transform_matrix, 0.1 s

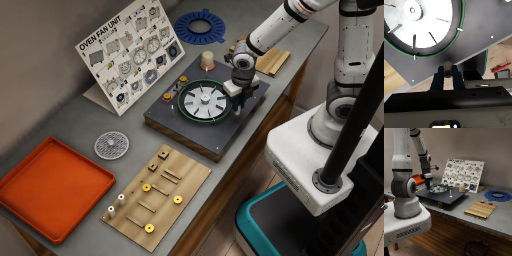R 284 226 139, 0 0 -100, 0 -100 0, 16. Base. Camera -401 826 1170, 52 -32 -79, -52 -85 0
matrix: 1.000 -0.001 -0.002 0.284 -0.001 -1.000 0.001 0.226 -0.002 -0.001 -1.000 0.139; gripper: 0.016
base: 0.000 0.000 0.000

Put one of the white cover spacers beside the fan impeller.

matrix: 1.000 -0.001 -0.002 0.284 -0.001 -1.000 0.002 0.226 -0.002 -0.002 -1.000 0.117; gripper: 0.000
base: 0.000 0.000 0.001
